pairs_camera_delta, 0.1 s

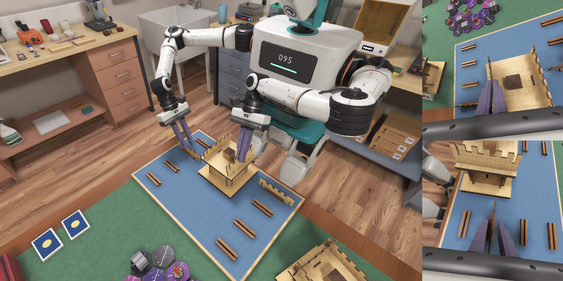R -96 16 929, 36 86 37, -70 51 -50, 24. L 103 62 773, -18 95 25, -70 -31 65, 4. Base. Camera 730, -2 -71 -70

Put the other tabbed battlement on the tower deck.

R: position x=+0 y=+8 z=+8 rotation rx=+0.3 ry=-0.2 rz=+0.2 | L: position x=-2 y=+0 z=+3 rotation rx=+1.2 ry=-0.9 rz=+0.9 grip=-4 | base forward=+0 left=+0 turn_left=+0.0
